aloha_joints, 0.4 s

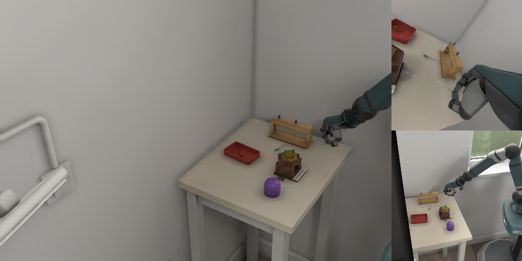R joints 14 15 124 0 6, 565 -105 53, 8 4 -100, 95 -32 6, 0, tips 18 36 107, 20 53 107, 7 44 63. Torso joints 473. Camera -292 991 923, 72 -46 -51, -56 -82 -5
[0.241, 0.265, 2.156, 0.008, 0.104, 0.00, 0.018, 0.036, 0.107, 0.020, 0.053, 0.107, 0.007, 0.044, 0.063, 0.473]

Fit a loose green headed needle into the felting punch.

[0.102, 0.133, 2.083, 0.179, -0.375, 0.00, 0.018, 0.040, 0.104, 0.020, 0.050, 0.105, 0.007, 0.045, 0.063, 0.473]
